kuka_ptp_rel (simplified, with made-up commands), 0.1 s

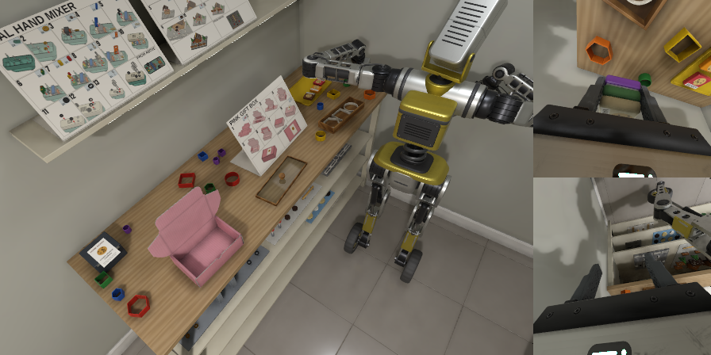R joints 58 48 -60 125 84 -83 -20, 350 -94 143, 0 41 -91, -100 0 1, 72. L joints 87 103 -91 125 75 -65 33, 363 438 154, 41 5 -91, -13 99 0, 56. Torso joints 460. Base. Camera -1156 -149 1133, 50 44 -74, 57 -81 -10

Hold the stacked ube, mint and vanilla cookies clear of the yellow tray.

L: PTP_REL {A1 -0.48, A2 -0.95, A3 0.25, A4 1.23, A5 0.62, A6 0.55, A7 -2.33}
L: GRIP(49.9)
